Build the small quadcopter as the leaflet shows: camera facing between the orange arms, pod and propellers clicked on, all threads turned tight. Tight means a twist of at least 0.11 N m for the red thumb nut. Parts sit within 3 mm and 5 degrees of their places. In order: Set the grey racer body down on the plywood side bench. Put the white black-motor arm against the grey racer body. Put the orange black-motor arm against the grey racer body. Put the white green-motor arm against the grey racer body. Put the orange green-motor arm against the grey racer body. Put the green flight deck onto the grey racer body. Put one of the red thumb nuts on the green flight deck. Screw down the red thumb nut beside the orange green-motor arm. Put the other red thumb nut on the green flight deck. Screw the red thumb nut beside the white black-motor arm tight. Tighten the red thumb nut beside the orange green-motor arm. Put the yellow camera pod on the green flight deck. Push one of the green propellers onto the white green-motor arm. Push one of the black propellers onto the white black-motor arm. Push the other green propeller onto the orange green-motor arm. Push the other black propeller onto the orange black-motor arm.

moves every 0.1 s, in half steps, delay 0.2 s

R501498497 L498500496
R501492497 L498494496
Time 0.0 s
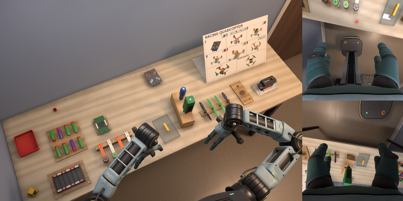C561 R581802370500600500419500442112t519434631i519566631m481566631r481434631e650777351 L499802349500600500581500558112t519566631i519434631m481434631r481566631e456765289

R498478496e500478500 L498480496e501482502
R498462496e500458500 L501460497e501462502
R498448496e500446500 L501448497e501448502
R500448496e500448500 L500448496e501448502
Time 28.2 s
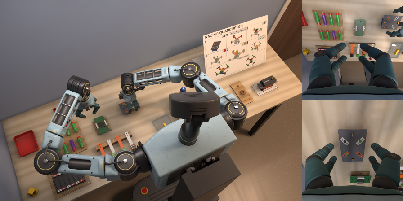C561 R478851439500600500542500409085t519449631i519550631m481551631r481450631e552775434 L433802401500600500590500543031t519524631i519477631m481477631r481524631e412762329

hold
hold
hold
L525504492
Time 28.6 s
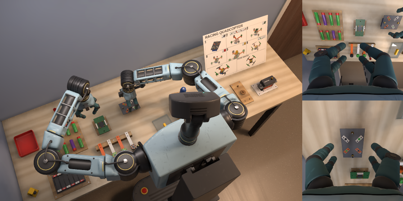C561 R478848439500600500542500409085t519449631i519550631m481551631r481450631e552774435 L433802401500600500590500543031t519524631i519477631m481477631r481524631e412762329

L549510481
L579522471497500499500
L602530463494500496500
L617540459491500493500
L624546458486500493500
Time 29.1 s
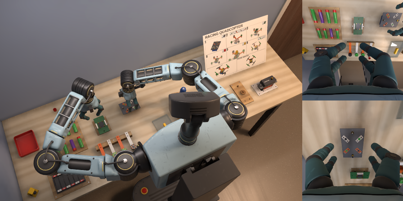C561 R478848439500600500542500409085t519449631i519550631m481551631r481450631e552774435 L441804398500600499590500543031t519524631i519477631m481477631r481524631e412763329

L624554458483500490500
R502498499 L622560459478500490500
L615570460475500487500
L608580463472502486500e519536570
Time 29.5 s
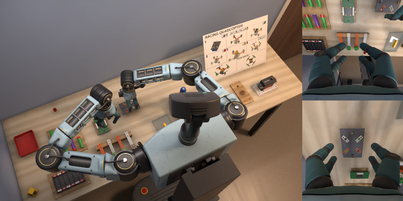C561 R478848439500600500542500409085t519449631i519550631m481551631r481450631e552774435 L461812391504600492590500543031t519524631i519477631m481477631r481524631e413766336

L597592467471502484500
L584602473471500484500
L567612478475500487500
L548614484481500491500
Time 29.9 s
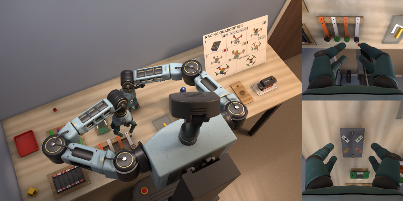C561 R478848439500600500542500409085t519449631i519550631m481551631r481450631e552774434 L478826385511596476591500542031t519524631i519477631m481477631r481524631e417773347

L528600490489500494500
L515578494
L507546497499500498500
L503522497
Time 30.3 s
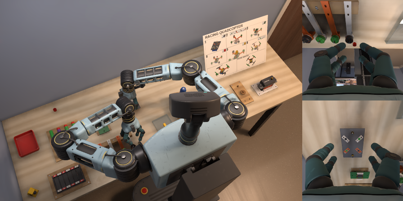C561 R478848439500600500542500409085t519449631i519550631m481551631r481450631e552774434 L486845382516592465591500543031t519524631i519477631m481476631r481524631e420782352

hold
hold
hold
hold
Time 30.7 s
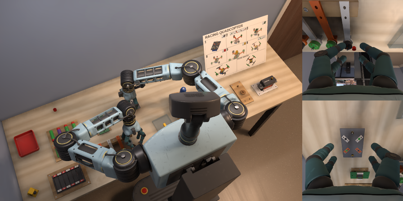C561 R478848439500600500542500409085t519449631i519550631m481551631r481450631e552774434 L486848382517592465591500542031t519524631i519477631m481476631r481524631e421783351

hold
L504498498
hold
L504498500
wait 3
L495504498
L486510497
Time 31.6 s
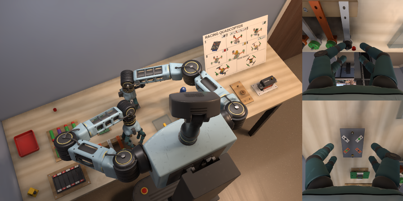C561 R478848439500600500542500409085t519449631i519550631m481551631r481450631e552774434 L486848382517592465591500542031t519524631i519477631m481476631r481524631e421783352

L479516496
L477520497
L484530498
L493540499
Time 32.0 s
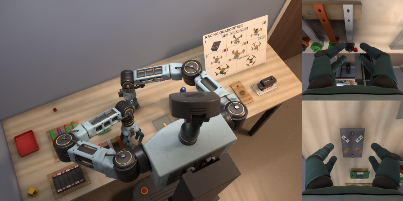C561 R478848439500600500542500409085t519449631i519550631m481551631r481450631e552774434 L483850382517592465591500542031t519524631i519477631m481476631r481524631e420784350

L500540500
L502534499
L502520499
hold
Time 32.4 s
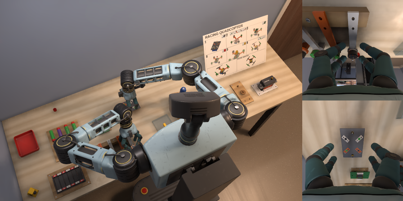C561 R478848439500600500542500409085t519449631i519550631m481551631r481450631e552774434 L482857382517592464591500542031t519524631i519477631m481476631r481524631e420786349

hold
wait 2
Lt500495500i500505500m500505500r500495500
hold
Lt500495500i500505500m500506500
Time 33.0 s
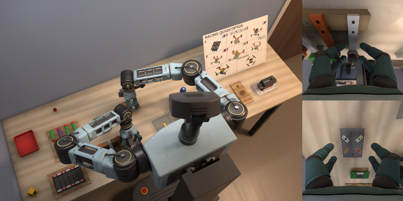C561 R478848439500600500542500409085t519449631i519550631m481551631r481450631e552774434 L482858382517592465591500542031t519524631i519477631m481477631r481524631e421786349

Lt500495500i500506500m500501500r500499500
Lt500495500i500505500r500501500
Lt500495500i500505500r500500499
Lt500495500i500506500
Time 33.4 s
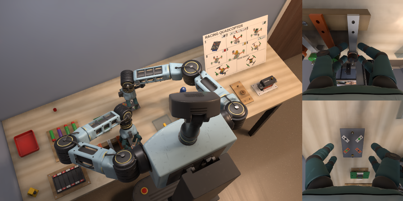C561 R478848439500600500542500409085t519449631i519550631m481551631r481450631e552774434 L482858382517592465591500542019t519517631i519483631m481480632r481522631e421786349

Lt500499500i500501500m500502500r500499500
Lt500496498i500508497m500510497r500491498
Lt500491496i500515493m500517494r500484495
Lt500487494i500520490m500521491r500479492
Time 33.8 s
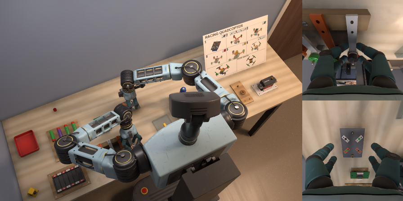C561 R478848439500600500542500409085t519449631i519550631m481551631r481450631e552774434 L482858382517592465591500542012t519514631i519486631m481481631r481521631e421786349

Lm500520492
hold
Lt500489495
Lr500481493
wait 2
R506474499 L502480499
R513446501 L502460499
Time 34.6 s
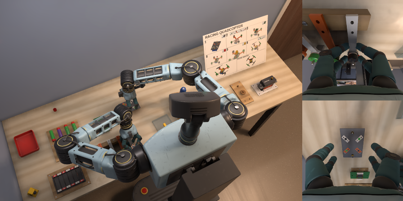C561 R478848439500600500542500409085t519449631i519550631m481551631r481450631e552774434 L482858382517592465591500542010t519513630i519487631m481482631r481520631e421786349

R531410506 L502434499
R554390514 L504418500
R581386522 L505408507498494501500
R603392528498498501500 L503408518498484501500
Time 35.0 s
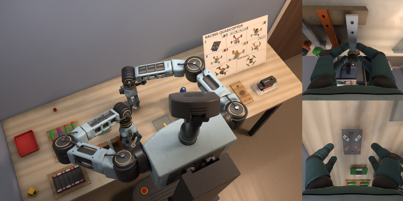C561 R483834440500600501542501409085t519449631i519550631m481551631r481450631e557768438 L482847382517592465591500543010t519513630i519487631m481482631r481520631e419783348

R621406533 L504422544498464501500e496470510
R631416533 L505440568500442500500e499474513
R637428535499500498500 L506458586500426500500
R642438537 L505470594500418500500
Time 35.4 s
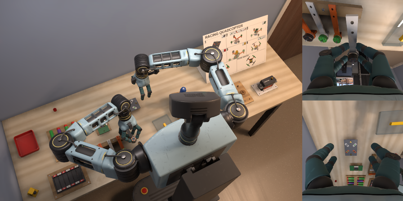C561 R502818446499600500542501409085t519449631i519550631m481551631r481450631e577759444 L482835390524592470579500562010t519513630i519487631m481482631r481520631e418778350

R645446538e633476491 L503480594500416500500
R646450538 L503484594500416500500
R648456537 L506490595502416499500
R648460537 L506492595502414499500
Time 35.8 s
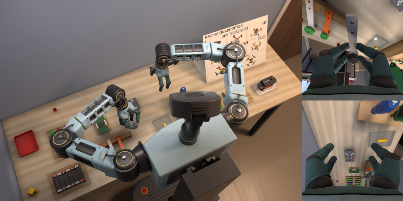C561 R526809452499600500542501409085t519449631i519550631m481551631r481450631e600755444 L483831406535592483541501591010t519513630i519487631m481482631r481520631e419777352

R646466538 L506496595502414499500
R642470537 L506498595502414499500
R623476533 L506500595503414501500
R597482524 L506502595503414501500
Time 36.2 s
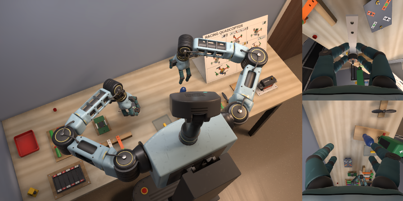C561 R547804458499600500542501409085t519449631i519550631m481551631r481450631e621755436 L484831421539592500499501600010t519513630i519487631m481482631r481520631e421777356

R560490514 L506506595503414501500
L504510596504414500500e528498545
L506514595504414500500
L505518594504416500500
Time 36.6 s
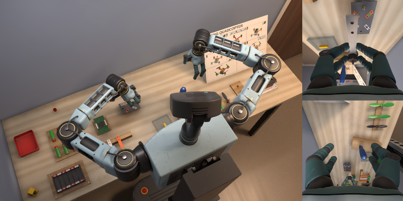C561 R560802461499600500542500409085t519449631i519550631m481551631r481450631e629757431 L485832437534592519452500588010t519513630i519487631m481482631r481520631e425778363

L507524593503416501500
L507534588503420501500
L506554571503436501500
L505570548503456501500
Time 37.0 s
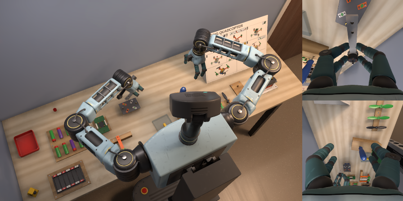C561 R560802461500600500542500409085t519449631i519550631m481551631r481450631e629757431 L486836454521592533416500555010t519513630i519487631m481482631r481520631e432778372

L501574523503476501500
L499564507
L499542498
L498522496
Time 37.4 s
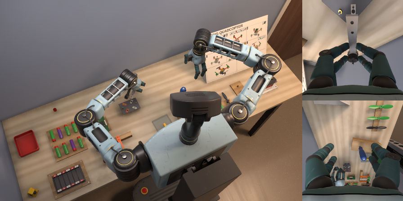C561 R560802461500600500542500409085t519449631i519550631m481551631r481450631e629757431 L486847461514592537407500537010t519513630i519487631m481482631r481520631e439783376

hold
hold
hold
hold
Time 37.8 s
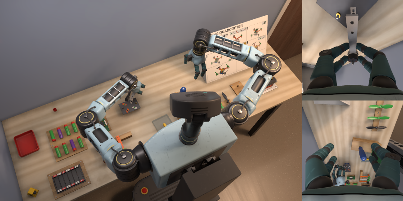C561 R560802461500600500542500409085t519449631i519550631m481551631r481450631e629757431 L486850461514592537407499537010t519513630i519487631m481482631r481520631e439785376

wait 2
R498498494 L498498494
R496498495
hold
L498498496
hold
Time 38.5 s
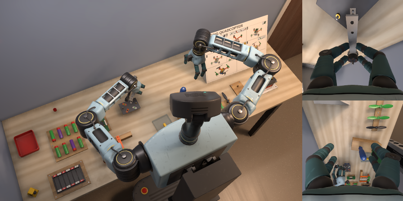C561 R560802461500600500542500409085t519449631i519550631m481551631r481450631e629757431 L486850460514592537407499537010t519513630i519487631m481482631r481520631e439785375

hold
L497510497
L497522497
L496532495502498499500
L496532495
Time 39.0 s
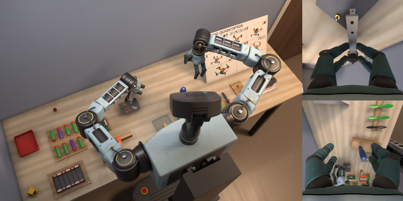C561 R559802461500600500542500409085t519449631i519550631m481551631r481450631e629757431 L486851460514592537407499537010t519513630i519487631m481482631r481520631e439785375

L497522497
L498512496
hold
hold
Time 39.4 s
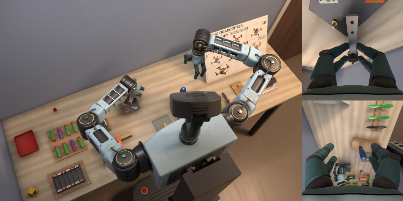C561 R559802461500600500542500409085t519449631i519550631m481551631r481450631e629757431 L485856460514591538407499536010t519513630i519487631m481482631r481520631e439787375

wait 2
L498502496501500497500
L498504496
L498508496
L499510498
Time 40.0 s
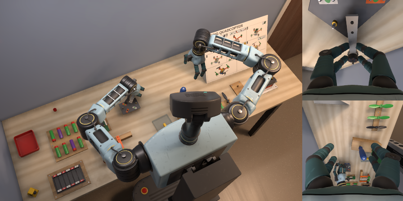C561 R559802461500600500542500409085t519449631i519550631m481551631r481450631e629757431 L485856460514591538407499536010t519513630i519487631m481482631r481520631e439788374

L499512498
hold
L498504496
hold
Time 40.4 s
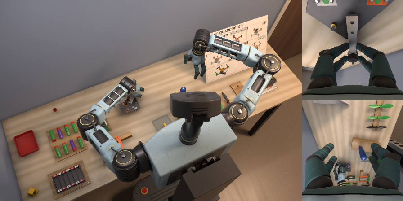C561 R559802461500600500542500409085t519449631i519550631m481551631r481450631e629757431 L485858460515591538407500536010t519513630i519487631m481482631r481520631e440789374

hold
Lt500495498i500510496m500510497r500490497
L499500498t500500501i500501500m500501500r500501500
Lt500502500i500498500m500498500r500502500
Lt500504500i500496500m500496500r500504500
Lt500508500i500490500m500493500r500506500
Lt500509500i500490500r500506500
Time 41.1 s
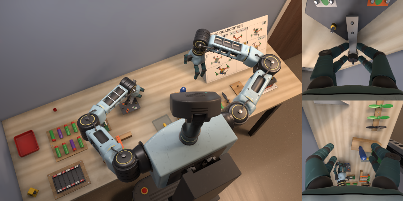C561 R559802461500600500542500409085t519449631i519550631m481551631r481450631e629757431 L485858460515591538407500536015t519516630i519485631m481479631r481523631e440789374

Lt500506500i500493500m500498500r500502500
Lr500498500
hold
hold
